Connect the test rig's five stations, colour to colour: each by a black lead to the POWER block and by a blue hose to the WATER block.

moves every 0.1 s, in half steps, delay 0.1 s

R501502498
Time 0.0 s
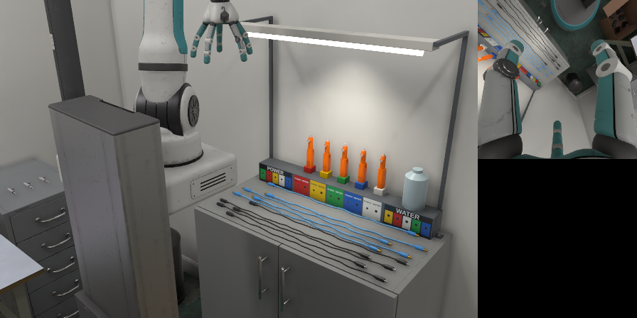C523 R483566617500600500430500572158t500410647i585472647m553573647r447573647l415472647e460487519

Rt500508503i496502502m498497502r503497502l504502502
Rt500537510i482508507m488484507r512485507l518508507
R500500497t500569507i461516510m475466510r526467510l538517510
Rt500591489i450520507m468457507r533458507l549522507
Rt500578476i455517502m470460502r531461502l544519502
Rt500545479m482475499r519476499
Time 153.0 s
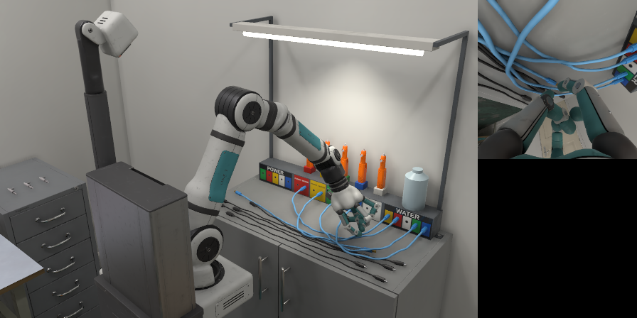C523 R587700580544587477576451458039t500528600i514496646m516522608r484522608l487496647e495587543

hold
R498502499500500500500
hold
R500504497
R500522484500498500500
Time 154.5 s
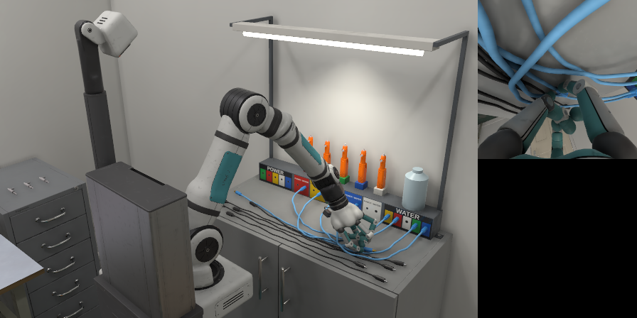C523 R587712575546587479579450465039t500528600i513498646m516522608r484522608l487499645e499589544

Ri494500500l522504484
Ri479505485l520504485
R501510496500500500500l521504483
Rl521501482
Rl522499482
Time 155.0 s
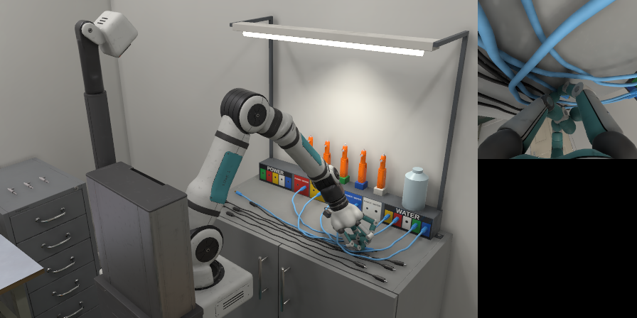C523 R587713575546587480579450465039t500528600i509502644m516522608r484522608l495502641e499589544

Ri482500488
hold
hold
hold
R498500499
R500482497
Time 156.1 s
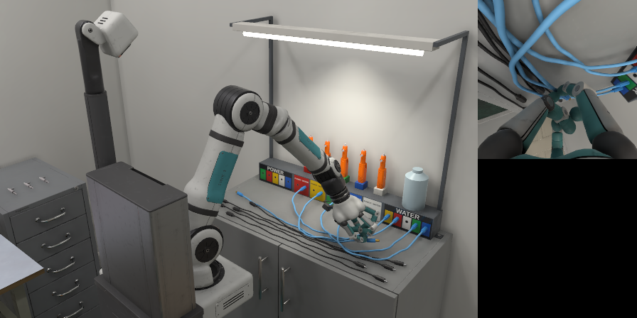C523 R589704575548587485583450475039t500528600i509501644m516522608r484522608l495501641e494586539

R523482506502456501500
R529490508500456500500
R532498511500458500500
R532502511500460500500
R532502508500462500500
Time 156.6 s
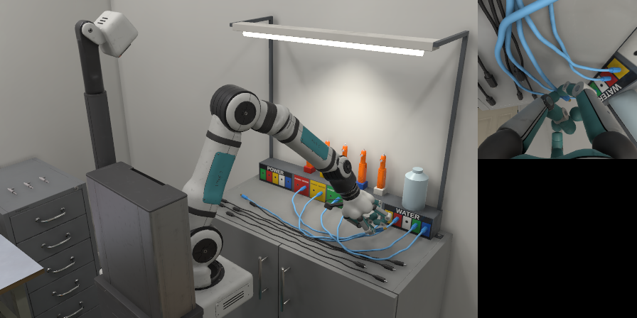C523 R596699578549587506586451510039t500528600i510501644m516522608r484522608l495501641e493584535

R529502508500462500500
R531500510500464500500
R531502510500464500500
R530502511500462500500
R534504512500460500500
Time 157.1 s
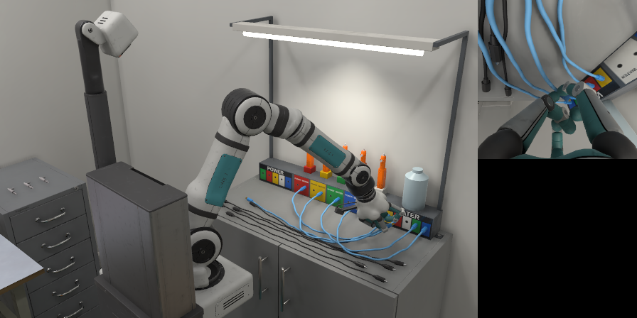C523 R605699581544587522578451540039t500528600i510501644m516522608r484522608l495501641e500587534

R539506516500458500500
R544516522500464500500
R546524529500474500500
R540526527501484498500
R529522521501492498500
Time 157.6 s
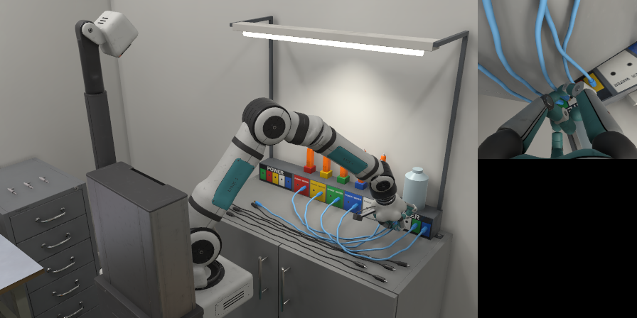C523 R616702587533588535561452563039t500528600i510501644m516522608r484522608l495501641e513595536

R514514511
hold
hold
hold
hold
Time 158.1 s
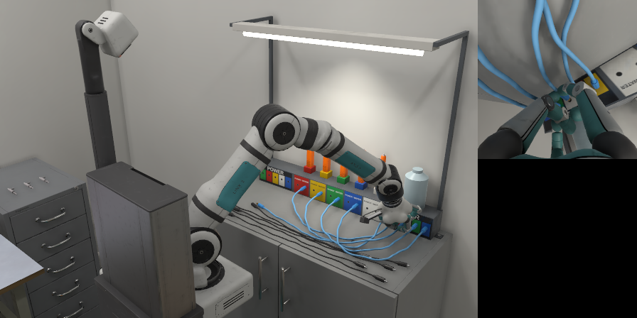C523 R620705590533587536558451565039t500528600i510501644m516522608r484522608l495500641e517598538

R503498503496500505500
R509496505492500507500
R511498506492500507500
R508498506493500505500
R506500505
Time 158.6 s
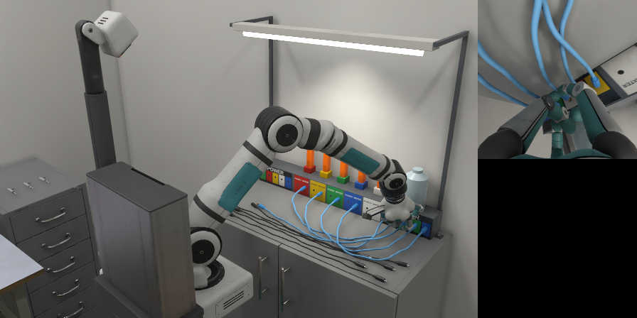C523 R621705591528590532561457567039t500528600i510501644m516522608r484522608l495500641e519600539

R505500504499500502500
R505500504
R503500505
R505498507504500495500
R505498504505500494500
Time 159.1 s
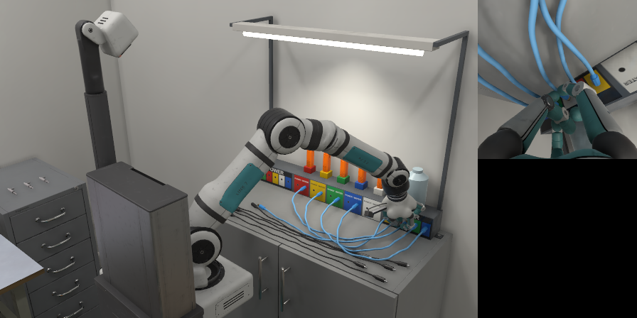C523 R623704593528591531561458568039t500528600i510500644m516522608r484522608l496499641e521602540

R503498503504500495500
hold
hold
R505498504507500495500
R509498508509500492500
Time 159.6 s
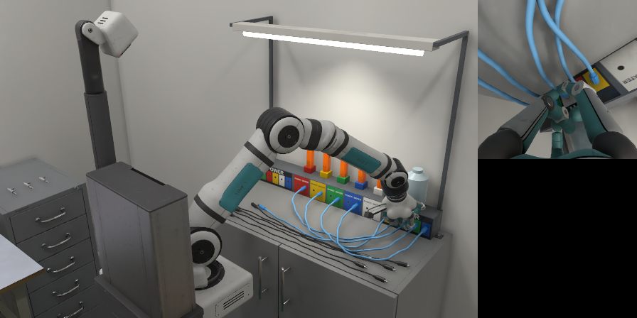C523 R623704593530589533560455566039t500528600i510498645m516522608r484522608l496497641e520601540

R510496510509500492500
R510496510509500492500
R511496509509500492500
R514496511509500492500
R514496514510500490500
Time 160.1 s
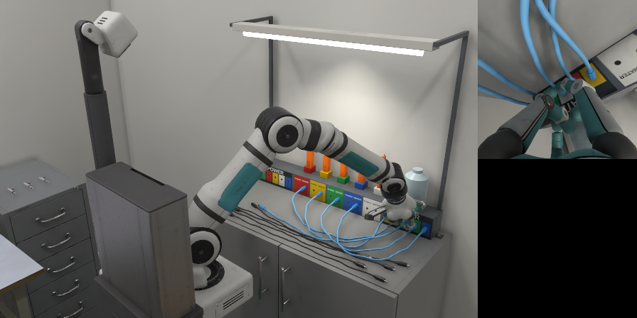C523 R625703594535585540556447563039t500528600i511493646m516522608r484522608l497491642e520600539

R516496515509500489500
R517496517508502491500
R519496518509502492500
R521496519509500492500
R521496522509502489500
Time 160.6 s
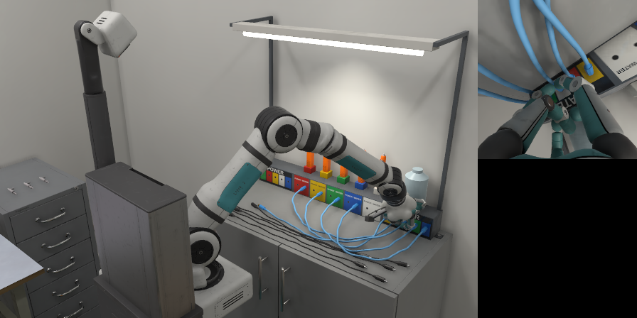C523 R626702596539580545553440560039t500528600i512487646m516522608r484522608l498483641e519600538

R523498526510502488500
R524498527512502489500
hold
hold
hold
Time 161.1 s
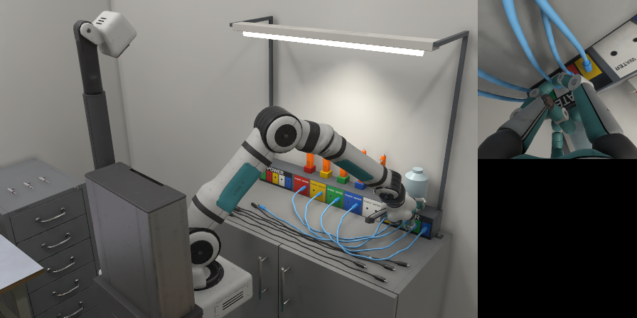C523 R626701596543576549551435557039t500528600i512482646m516522608r484522608l498479641e519600538

R513506513
R502512501
R493516492
R490516490
R495512493
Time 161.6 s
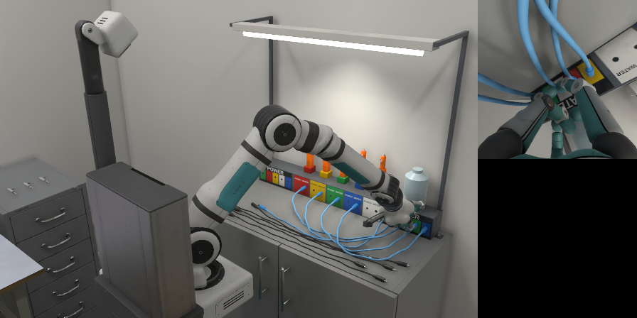C523 R624704594544575550550434556039t500528600i512497646m516522608r484522608l497493641e518598537

R498506499i479504487l520506483
Ri479501487
Rl520503483
Ri500500499l500500499
Ri504499500l485495504
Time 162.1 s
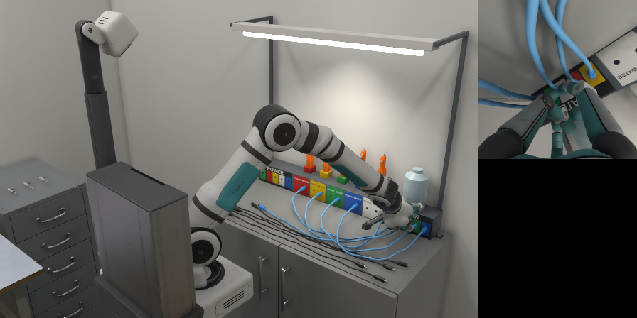C523 R624704594544574550549433555039t500528600i512499645m516522608r484522608l497495641e518598537

Ri506498500l486496503
Ri507498500l485495504
Ri507498501l492497503
Ri502499502l496499504
Ri500499503l497501505
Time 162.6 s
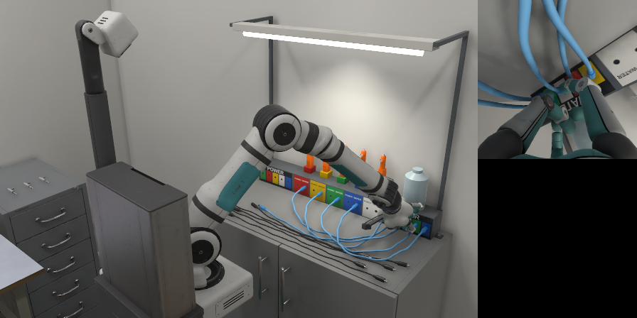C523 R624704594545574550549433555039t500528600i515498643m516522608r484522608l489493641e518598537

Ri499499503l498502504
Ri499498502l497502503
hold
Rl497501502
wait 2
R500502500496498502500
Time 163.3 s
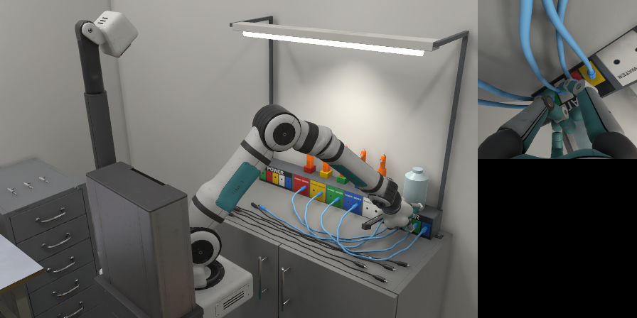C523 R624704594545574550550433555039t500528600i514498647m516522608r484522608l489494645e518598536

R502504501492498507500
R500504503490500510500
R499504502490500510500i499497500
R500506503490498510500i499496500
R502506501490498510500i500497500
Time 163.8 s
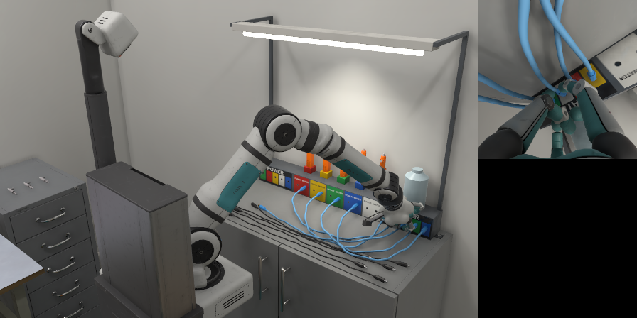C523 R624705594540580545554440559039t500528600i514498646m516522608r484522608l489495646e518599538

R500506500491500508500i500498500l498501501
R499506502491500508500i500497500
hold
Ri500498501
hold
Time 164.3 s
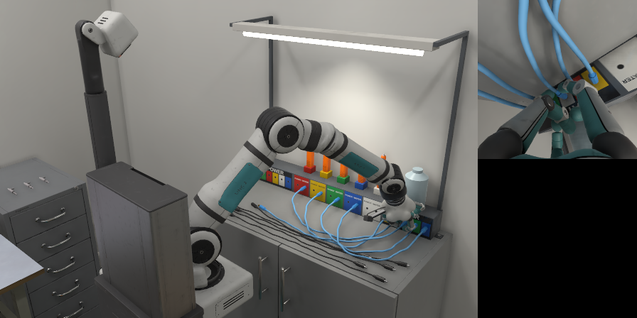C523 R624705594534586538558449564039t500528600i513498646m516522608r484522608l488495646e520601539

hold
Ri481504487l520508486
Ri477504484l521508485
Ri477502484l521508484
Ri477499483l521507483
Ri476498483
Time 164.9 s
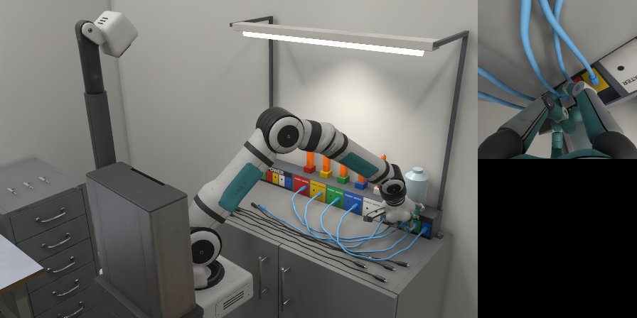C523 R623706594533586538558449564039t500528600i510500644m516522608r484522608l492498643e520601539

hold
Ri477498484
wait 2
R506502502501500498500
R511502506503500497500
R511500509505500494500
R512498510505500494500
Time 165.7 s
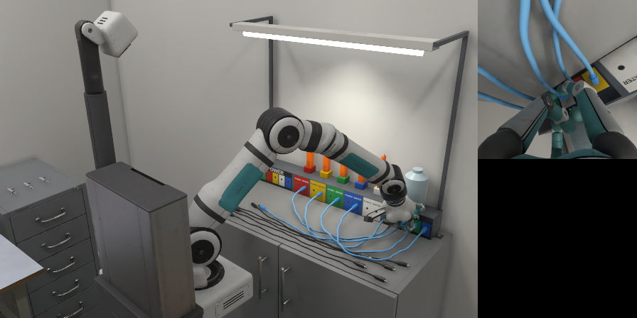C523 R624706594534586539557449564039t500528600i510498644m516522608r484522608l493496643e520601540

R514498511506500492500
R514500514508500491500
R516500515509500492500
R517498517509502492500
R519498518508502491500
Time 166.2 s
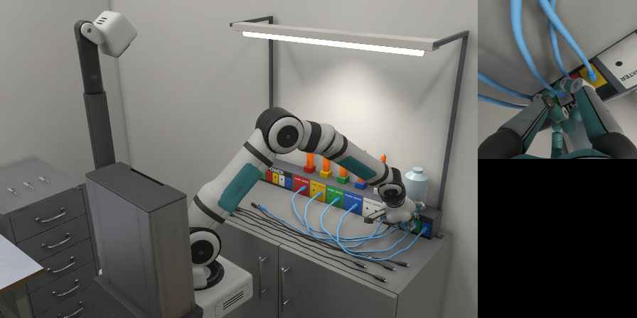C523 R625705595538582544555443561039t500528600i510491644m516522608r484522608l493491643e520601539

R521500519508500491500
R522500520508500491500
R522500523508502491500
R524498524509502489500
R522498523509500489500
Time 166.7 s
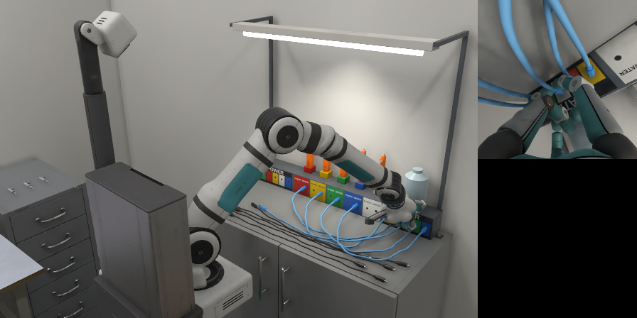C523 R627704597542578547552437558039t500528600i510486645m516522608r484522608l493487643e520601539

R522500523508500491500
hold
hold
R521502525
R520502524
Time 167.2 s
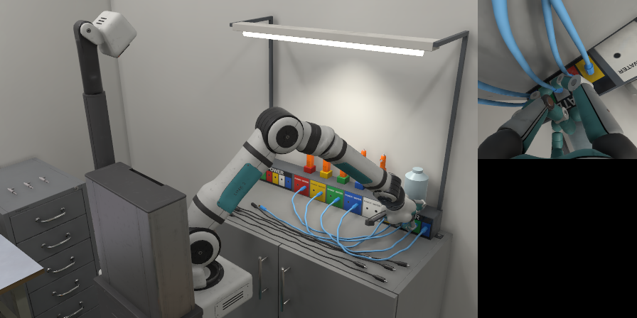C523 R627703597544575550550434556039t500528600i510483645m516522608r484522608l493484643e520600538

R513508516
R505512507
R498514499
R497514495504500495500
R498512499
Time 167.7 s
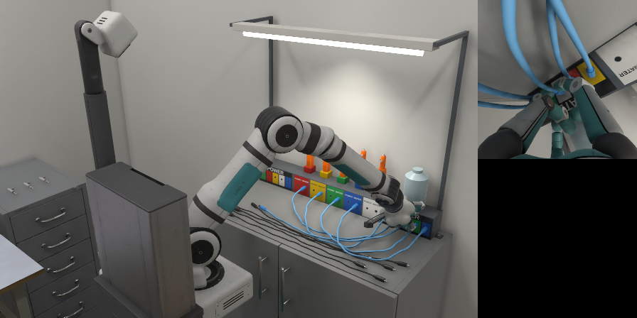C523 R626704596544574550549433555039t500528600i510492644m516522608r484522608l492492643e519600538

Ri477502483l521508483
hold
Rl521506484
Ri494499495l504502496
R503504503i511496500l489496500
